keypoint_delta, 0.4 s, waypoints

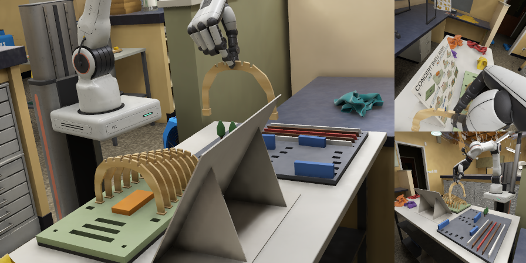R 68 237 1323, 28 95 -15, -60 5 -80, 0, tips 22 55 176, 24 76 178, 9 64 89, -14 61 80, -31 59 72. Base. Camera 575, -3 31 95, 100 10 0

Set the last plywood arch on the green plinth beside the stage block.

R411464457498502509498503509t502516494i502484493m500500500r500500500l501499501 B500500500
